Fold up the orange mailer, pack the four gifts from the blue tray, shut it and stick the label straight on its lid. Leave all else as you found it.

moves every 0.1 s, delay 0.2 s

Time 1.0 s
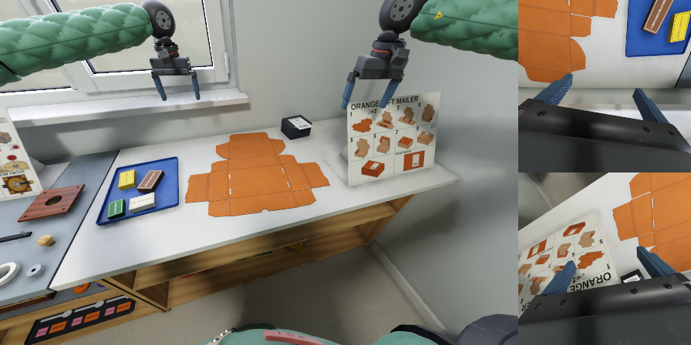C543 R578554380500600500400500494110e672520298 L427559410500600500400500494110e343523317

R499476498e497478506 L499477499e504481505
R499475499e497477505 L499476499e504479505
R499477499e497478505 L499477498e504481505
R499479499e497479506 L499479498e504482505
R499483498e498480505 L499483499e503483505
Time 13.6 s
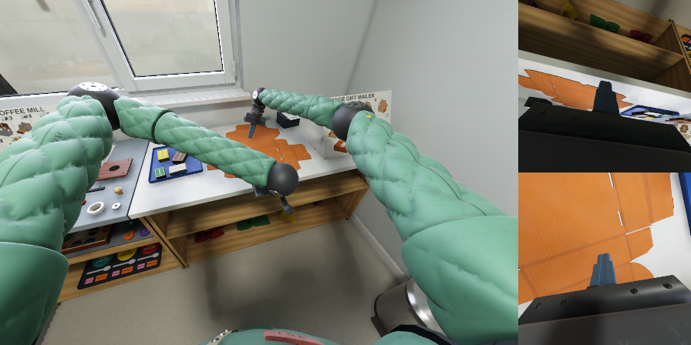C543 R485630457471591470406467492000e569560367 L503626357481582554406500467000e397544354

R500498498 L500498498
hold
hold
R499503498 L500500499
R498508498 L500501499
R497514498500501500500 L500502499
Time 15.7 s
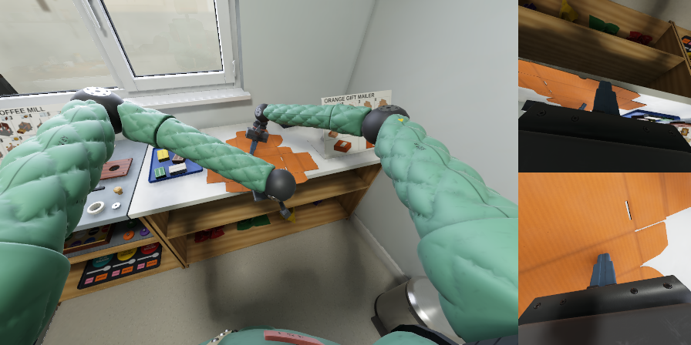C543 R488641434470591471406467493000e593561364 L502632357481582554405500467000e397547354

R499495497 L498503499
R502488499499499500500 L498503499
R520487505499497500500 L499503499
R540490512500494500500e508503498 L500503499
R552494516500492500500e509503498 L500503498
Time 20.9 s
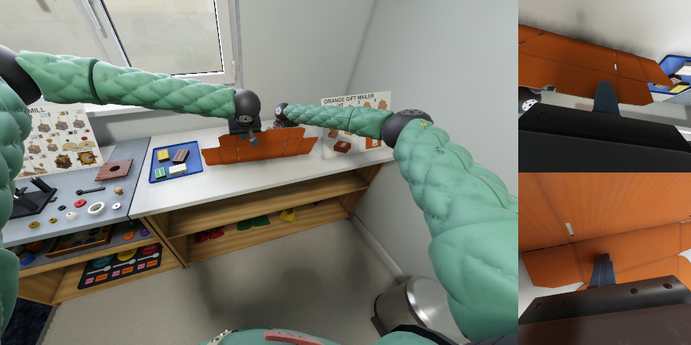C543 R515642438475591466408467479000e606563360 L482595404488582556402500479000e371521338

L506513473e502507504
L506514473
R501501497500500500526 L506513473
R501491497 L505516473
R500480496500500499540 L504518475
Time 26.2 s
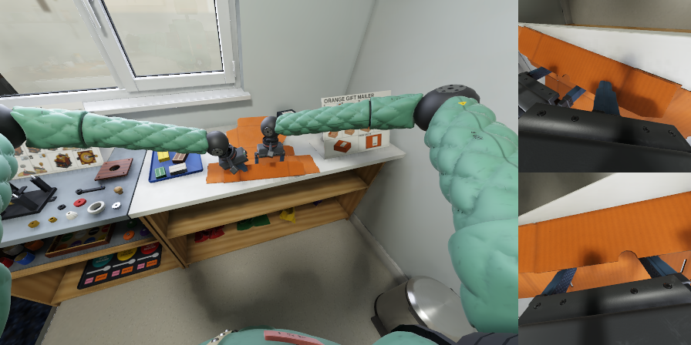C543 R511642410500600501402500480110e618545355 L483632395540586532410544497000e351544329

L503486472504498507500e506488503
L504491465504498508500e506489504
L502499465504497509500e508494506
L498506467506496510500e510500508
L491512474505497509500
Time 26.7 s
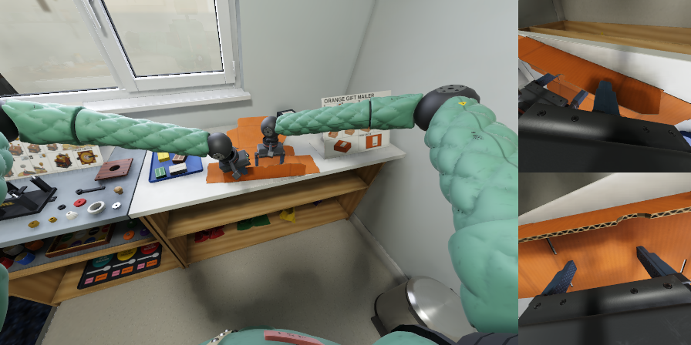C543 R511642410500600501402500480110e618545355 L484628384531587537407535496000e352540329

L484517480502498505500
L480521484499499503500
L479522484498499502500
L479516490496499501500e487505490
L476508499492500500500e486496487
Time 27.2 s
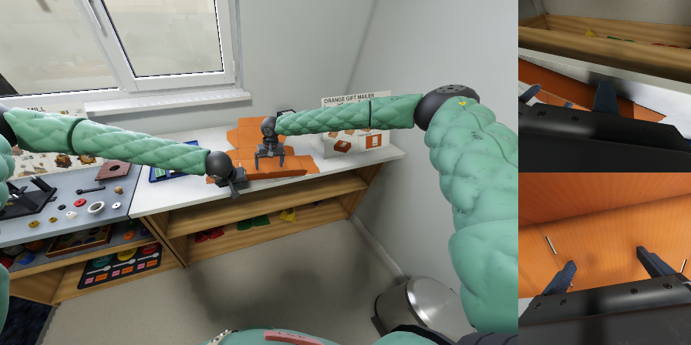C543 R511642410500600501402500480110e618545355 L477637373520588542403525494000e351543329

L478498511490500498500e489490488
L481492521490500497500
L488488527490501496500
L496486529490501495500
L505484530490501494500
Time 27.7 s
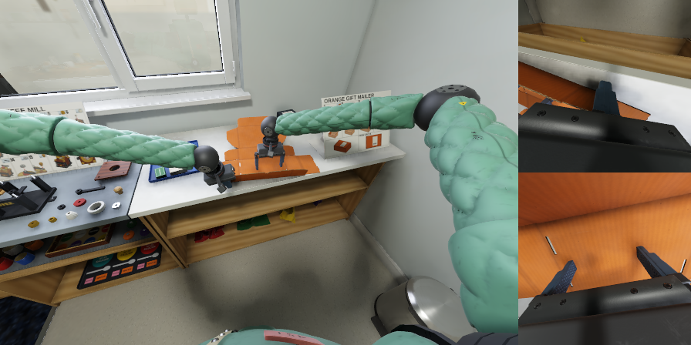C543 R511642410500600501402500480110e618545355 L466638377523593529404526490000e344540322

L515486528491501493500
L524487525492501493500e520504519
L529491518493500492500
L530494510495500492500
L528500503496500492500
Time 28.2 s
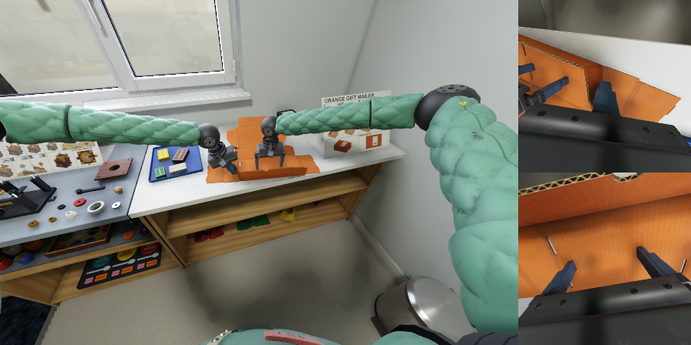C543 R511642410500600500402500480110e618545355 L472632391534593513408536486000e348539326

L527503497498500493500
L526506491499500495500e514510512
L523507487e513506511
L517506486
L511505488
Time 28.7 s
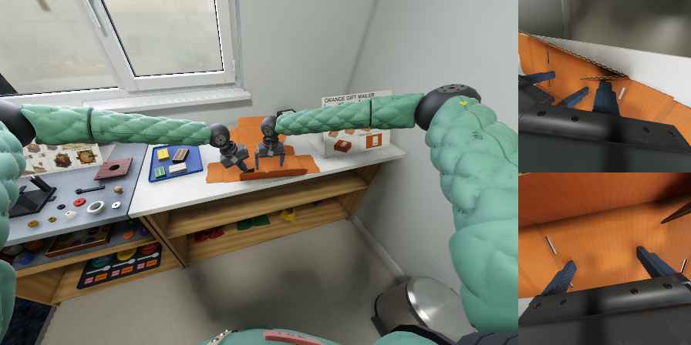C543 R511641409500600500402500480110e618545355 L486633391544589508412545484000e354544331

L505502494
L502501497
hold
hold
L500500499
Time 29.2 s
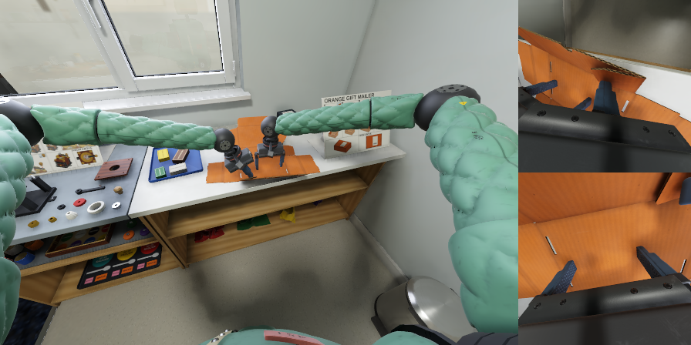C543 R511642409500600501402500480110e618545355 L490635388544589508412545484000e357545334

hold
L495497504500500502500
L486492513499500505500
L476489518499500508500
L470491515498500510500e500488499
L466495504498500510500e497487496
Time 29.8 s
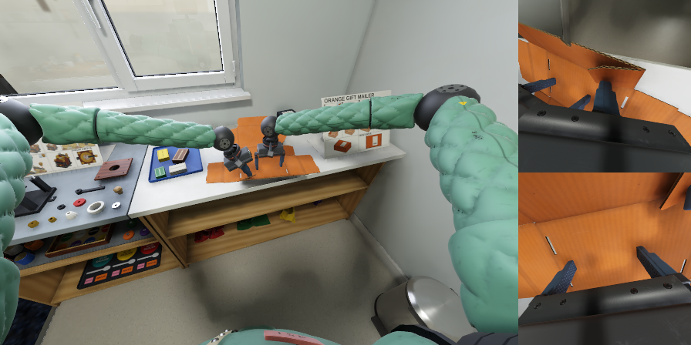C543 R511642409500600501402500480110e618545355 L487634390542591507411542484000e357544333

L463497493499500510500e492489492
L460497492499500510500e489492490
L455496503498500510500e489493490
L452498510498500510500e492495492
L451503509498500511500e493496493
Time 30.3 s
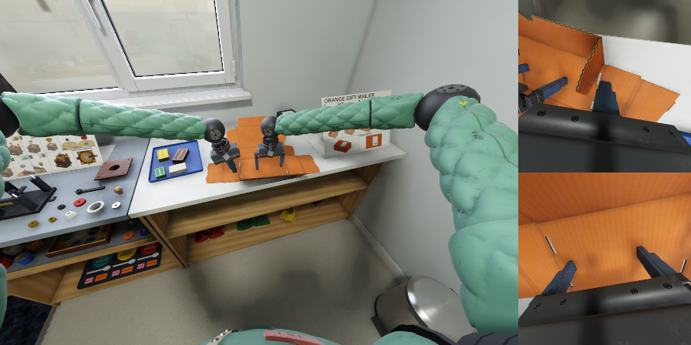C543 R511642409500600501402500480110e618545355 L469632392526597505405526483000e352536329

L448505505498500511500e492496492
L449507502498500511500
L455506500499500509500
L465506500499500508500
L478503500499500505500
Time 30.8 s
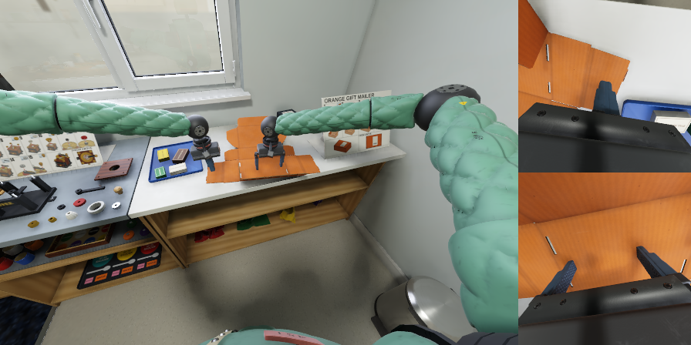C543 R511642409500600500402500480110e618545355 L443634395508600501402508483000e345533322

L491501500
hold
hold
hold
hold
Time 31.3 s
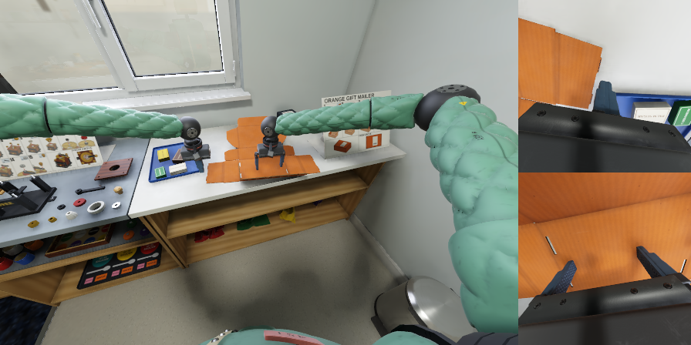C543 R511642409500600500402500480110e618545355 L432636395501600500402501483000e343533319

hold
L502498499
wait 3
L500508501500502500500e507504508
L500516503500504500500
L501518503
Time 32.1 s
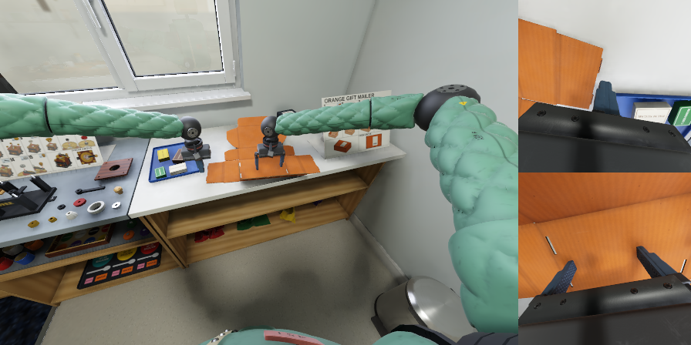C543 R511642409500600500402500480110e618545355 L433636395501600500402500483000e343533319

L503514501
L505506500
L508502500
L510502500
L510501500
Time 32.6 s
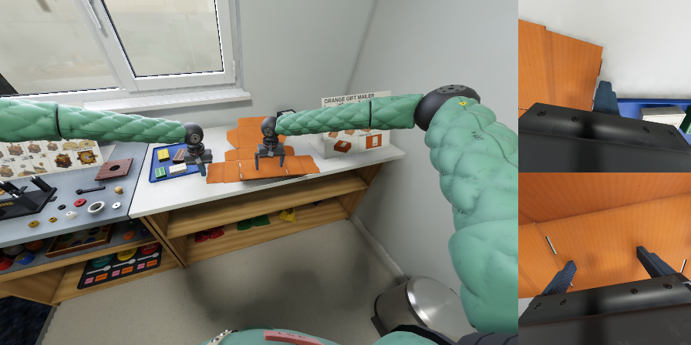C543 R511642410500600501402500480110e618546355 L433642397500600500401500486000e345536322

L507498500
L506493500
L507487500
L509480500e506494504
L512476500
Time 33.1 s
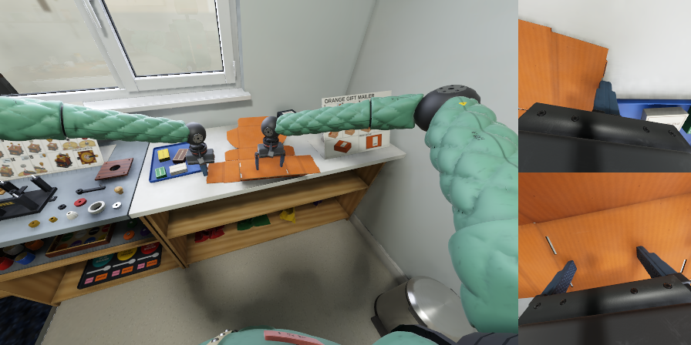C543 R511642410500600500402500480110e618545355 L435642397499600500401499486000e346536323

L515472501
L520472502
L525474503
L529478503e520491515
L529482503
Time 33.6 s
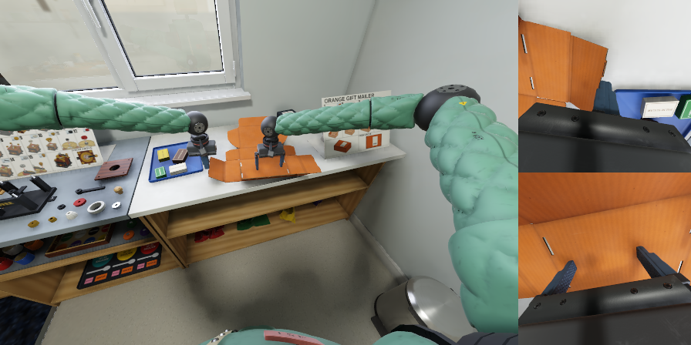C543 R511642409500600500402500480109e618545355 L440630398500600499401500486000e348530324

L513483501
L491485502501501499500
L478494519504501494500
L479506538507502489500e489521496
R500504497503501501500 L487507552508502487500
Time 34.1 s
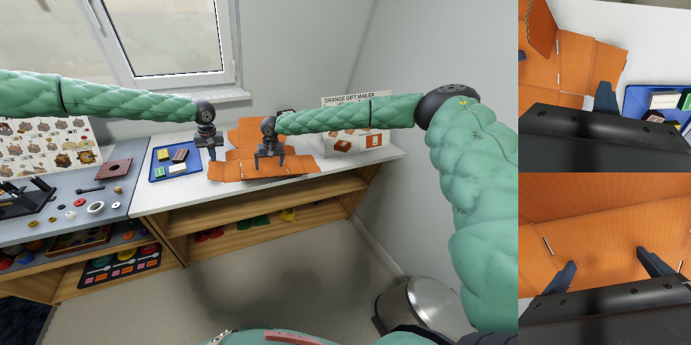C543 R510641409500600500402500480109e617545355 L446621399500600500401500487000e351525325

R501500496507504502500 L499500556509503486500
R502497496509505502500 L510492556510503486500e509525513
R502494495510505502500 L516486554510502487500e515522517
R501493496514503502500 L519482553510502487500e519522520
R501494497517501503500 L519485552509502486500e521526521
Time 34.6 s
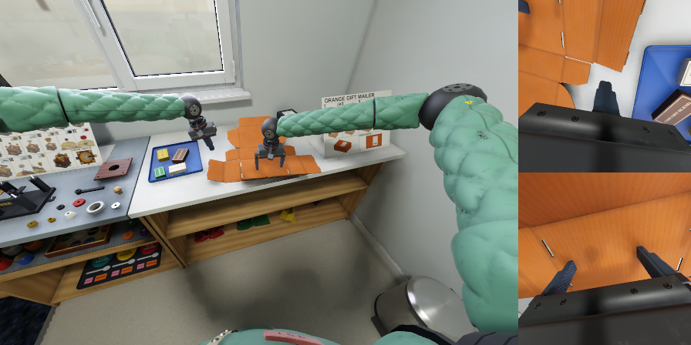C543 R511641408499600508401500484110e621544353 L442622424523597513403524492000e348536325

R501498496519500503500 L518488553509503486500e524530522
R502502496518500503500 L519493556509503486500e529534524
R501506497512500502500e501509500 L518498556509502487500
R501509498506500501500 L518502556509502487500
R499508499 L517503555510502487500
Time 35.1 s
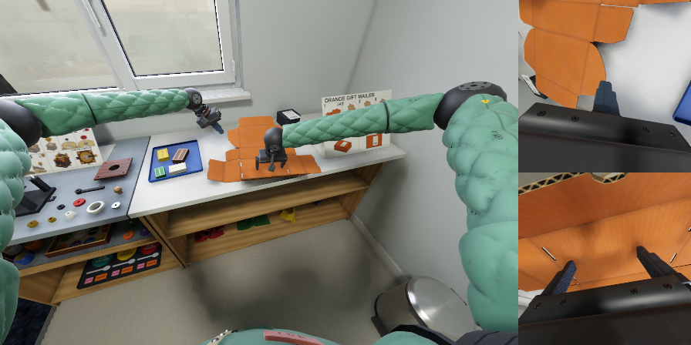C543 R511640407495593537401500486110e626543350 L451616452546585525412547502000e357546333

R500509499 L515506549509502488500
L510503532506501492500
L505501511
hold
hold
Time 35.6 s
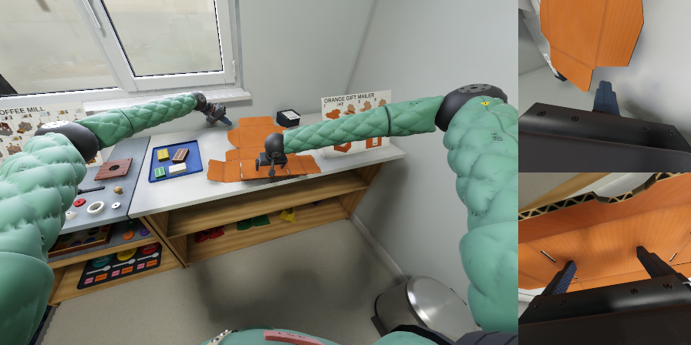C543 R511641407494590542401500486110e627543350 L458618477562571533423562512000e372564343

L511515501
L522531503501500499500e526522511
L533530503
L533509503500500499500
L525483495495501499500
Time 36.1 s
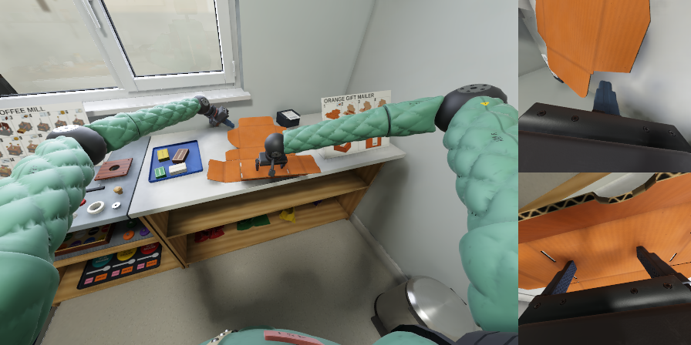C543 R511641407494590543401500486110e627544350 L463625479563570534423563513000e376568345

L511462486489502497500e513486508
L506451478487502496500e504481504
L505451474486503495500e501482501
L505456470486503495500e500485502
L505457467486503496500
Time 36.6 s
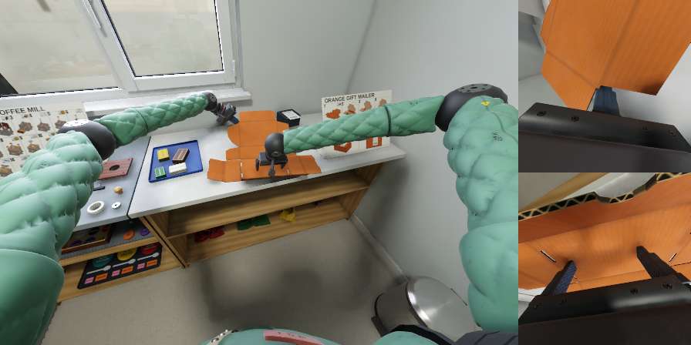C543 R511641407494590543401500487110e626544350 L472616475567570525426567507000e380564347

L506462463486503496500
L506465459486503495500
L506470457486503495500e491495496
L506473454486504495500e490495495
L507478452486504495500e489500494
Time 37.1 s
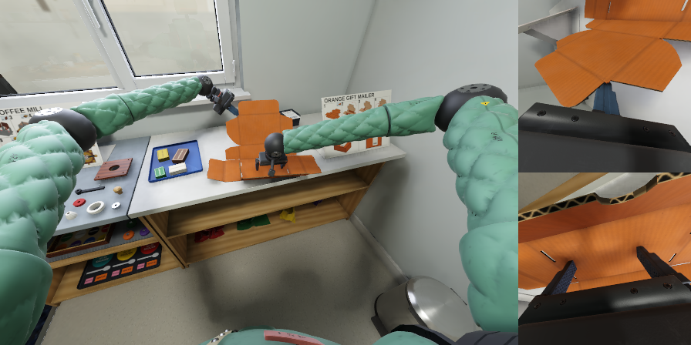C543 R511641407494590543401500487110e626544350 L475597458573569505432573493000e373556344

L507487452486503496500e488505493
L503509463491502497500e491514495
L500530474e493521495
L498544485e497528497
L498546490e501526499
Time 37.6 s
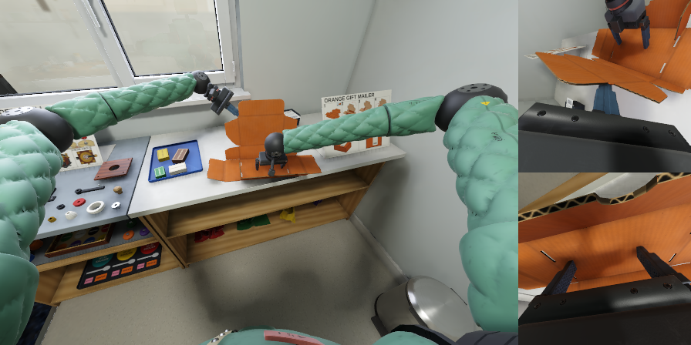C543 R511640407494590543401500487110e627543350 L478589436577562487436575480000e363553339

L499552493e504530500
L500549494e506528501
L501549494e508529502
L501545493e508527502
L501529495
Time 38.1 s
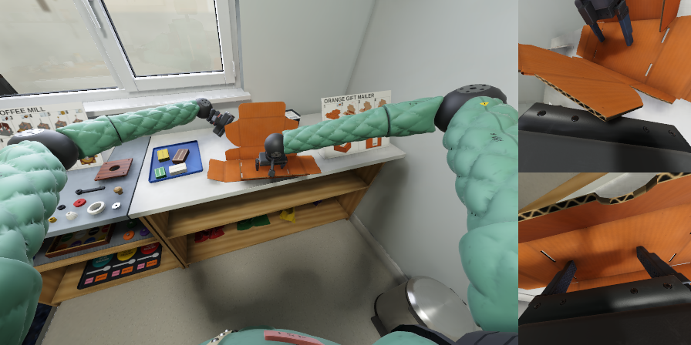C543 R511641407494590543401500487110e627544350 L478616431578562486437575480000e361567336

L500511497
hold
hold
L503497492502502503500
L506496485503503505500
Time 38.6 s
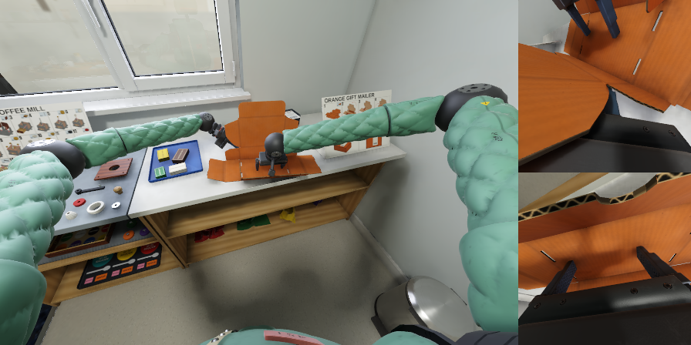C543 R511640407494590543401500487110e627544350 L478628429578562486437575480000e361573335

L507497478503504506500
L505501475502503506500
L504507474502503506500
L504512476501502506500e501497501
L504510483e504499503
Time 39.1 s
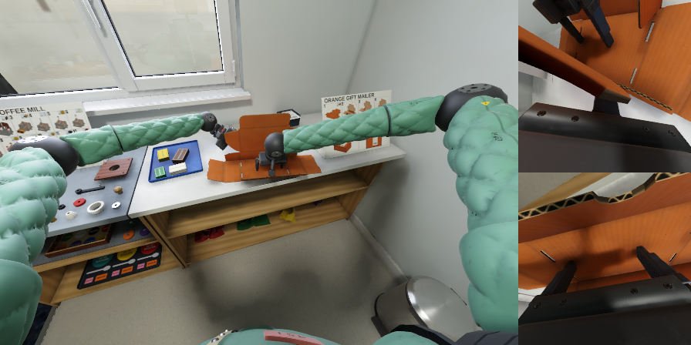C543 R511641407494590542401500486110e627544350 L480628422572568486431571486000e359569334

L502504493e506502504
L500496507497500498500e510506507
L498488521495499495500
L497490530494498494500
L495495531492498494500
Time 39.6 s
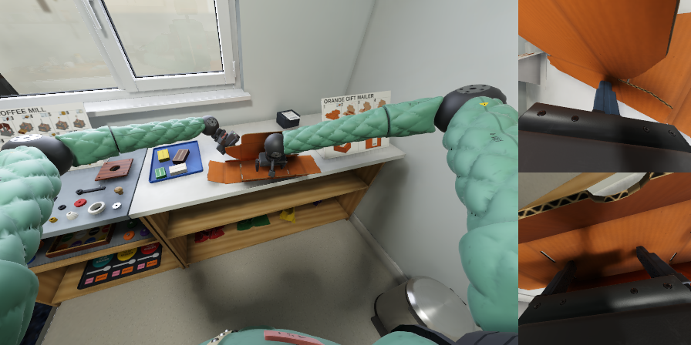C543 R511641407494590542401500486110e627544351 L480631418570570486428568487000e358568334

L487502529490499495500
L480507525490499497500e523516511
L475513516495498499500e513511507
L474514510500498501500e503507500
L473517506503498503500e498507497
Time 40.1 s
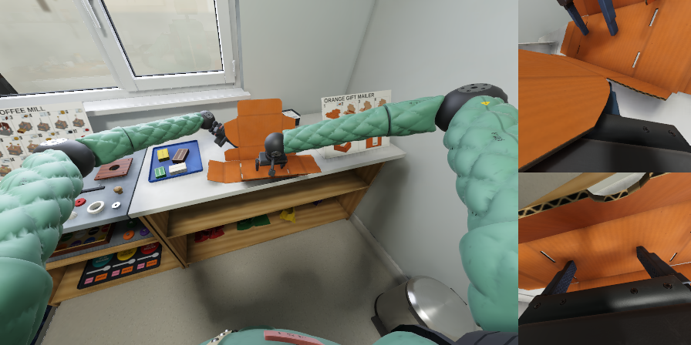C543 R511641407494591542401500486110e626543350 L474630433576561477435572474000e366575339

L475515504504498503500e497506497
L481510494506498504500
L488505483508497506500
L494499473510497509500
L499495470510497510500
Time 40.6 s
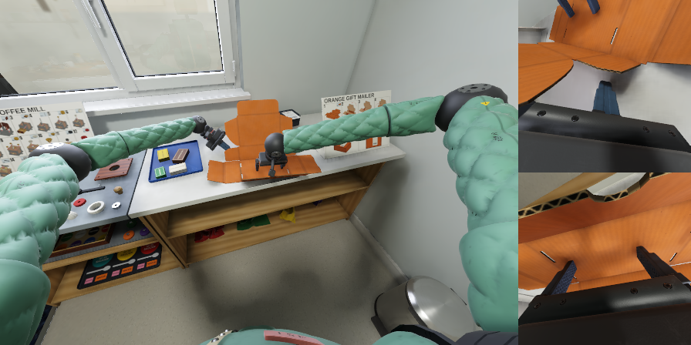C543 R511641406494591542401500486110e627543350 L462638435575564482433570475000e362576335

L505488472512498509500e481475488
L511485474514498509500
L519482478515499509500
L525485483515500510500
L530488489516500510500
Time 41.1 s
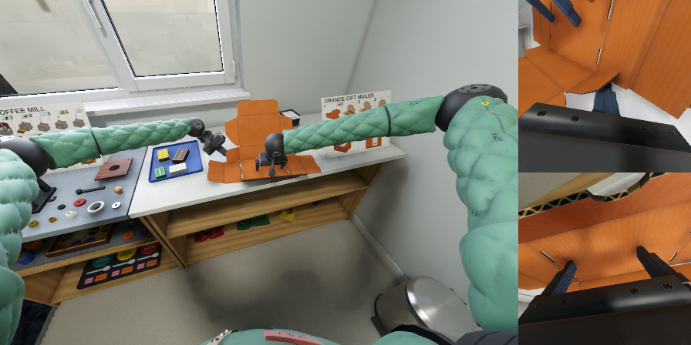C543 R511641407494591542401500486110e627544351 L463635422564577501424563485000e348563327

L531491496516500510500
L531496502516499510500e525474520
L529500508516498510500e531476523
L526505513514498509500
L521509517511499507500
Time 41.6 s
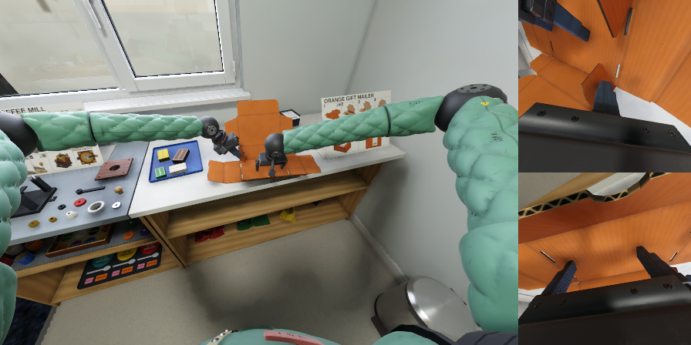C543 R511641407494591542401500486110e627544351 L476631418549584525414550500000e353549331

L513508517506499504500
L508507513
L504504507
hold
L500499500
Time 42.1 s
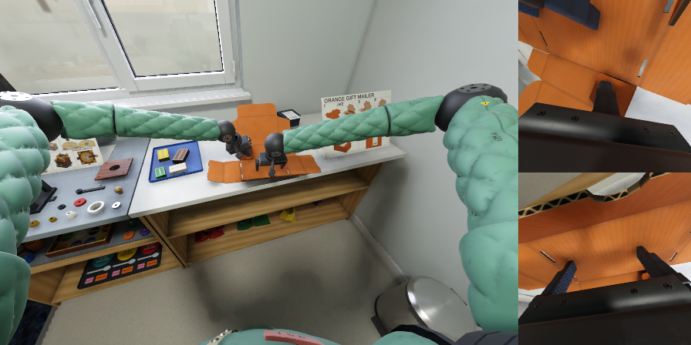C543 R511641407494591542401500486110e626544351 L486634425539583539409541506000e364545339

hold
hold
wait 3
L499500499
hold
hold
